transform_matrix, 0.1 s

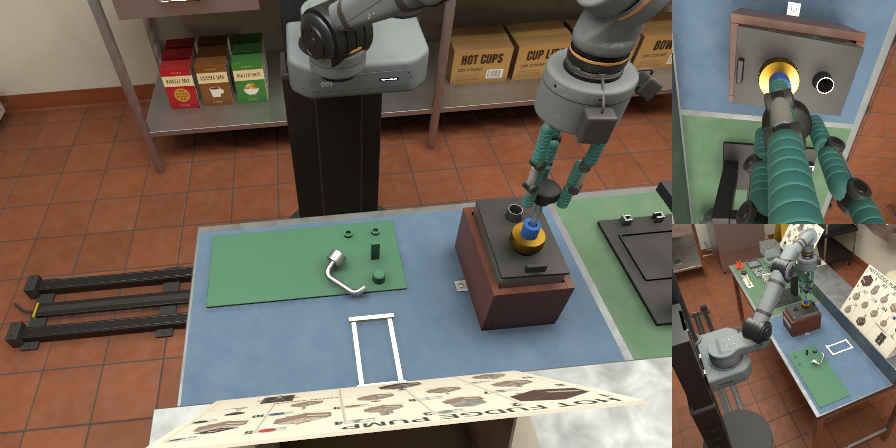R 589 261 1045, 0 0 -100, -63 -78 0, 39. Base. Camera 1081 -63 1571, -66 3 -75, 8 100 -3
matrix: 0.779 -0.626 0.004 0.589 -0.626 -0.779 -0.001 0.261 0.004 -0.001 -1.000 1.045; gripper: 0.039
base: 0.000 0.000 0.000

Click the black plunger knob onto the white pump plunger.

matrix: 0.779 -0.626 0.004 0.589 -0.626 -0.779 0.000 0.260 0.003 -0.002 -1.000 1.027; gripper: 0.030
